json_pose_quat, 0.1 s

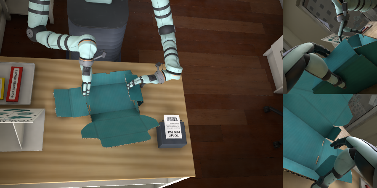R 496 -51 63, 4 0 -100, 100 -8 4, 81, tips 13 -23 96, 18 91 103, 3 95 102. L 515 167 84, 24 -62 -75, -25 70 -67, 80, tips 13 7 104, 18 -86 105, 3 -86 105. Base. Camera 1066 -64 1221, -40 21 -89, 7 98 19
{"right": {"position": [0.496, -0.051, 0.063], "rotation": [0.013, 0.736, 0.676, 0.016], "gripper": 0.081, "thumb": [0.013, -0.023, 0.096], "index": [0.018, 0.091, 0.103], "middle": [0.003, 0.095, 0.102]}, "left": {"position": [0.515, 0.167, 0.084], "rotation": [0.070, -0.160, 0.921, -0.349], "gripper": 0.080, "thumb": [0.013, 0.007, 0.104], "index": [0.018, -0.086, 0.105], "middle": [0.003, -0.086, 0.105]}, "base": [0.000, 0.000, 0.000]}

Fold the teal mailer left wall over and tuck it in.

{"right": {"position": [0.499, -0.052, 0.065], "rotation": [0.012, 0.736, 0.676, 0.011], "thumb": [0.013, -0.021, 0.098], "index": [0.018, 0.088, 0.105], "middle": [0.003, 0.090, 0.105]}, "left": {"thumb": [0.013, 0.007, 0.105], "middle": [0.004, -0.086, 0.106]}}
